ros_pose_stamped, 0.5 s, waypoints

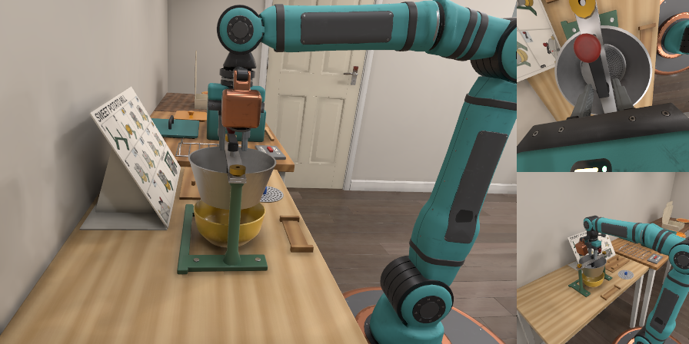R 545 -11 219, 0 0 -100, -100 -5 0, 36. Camera 575 724 425, -11 -93 -34, -99 9 8
pose: {position: {x: 0.5447, y: -0.0112, z: 0.2188}, orientation: {x: -0.726, y: 0.688, z: 0.001, w: 0.002}}
gripper: {position: 0.0357}

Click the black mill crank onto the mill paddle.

pose: {position: {x: 0.5171, y: -0.0092, z: 0.2870}, orientation: {x: -0.680, y: 0.733, z: 0.014, w: 0.020}}
gripper: {position: 0.0697}
